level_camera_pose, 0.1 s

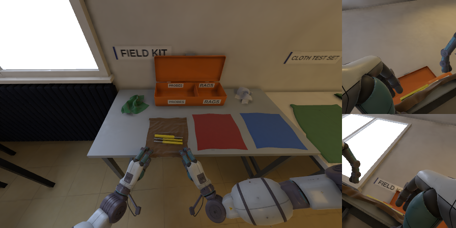R 66 628 304, -40 38 84, -17 -93 34, 46, tips 22 24 153, 29 90 155, 6 90 155. L -117 622 304, 40 38 84, -16 93 -34, 43, tips 22 -24 153, 30 -87 155, 6 -89 154. Base. Head 0 45. Camera 1448, 0 71 71, 100 0 0
R517657326460538584483407534046t500500500i500500500m500500500 L471656326540538584484593466043t500500500i500500500m500500500 B500500500 E500500

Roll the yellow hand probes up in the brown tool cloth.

R517656325461540583482408535038t500504500i500497500m500496500 L471655326540539583483592464036t500496500i500502500m500503500
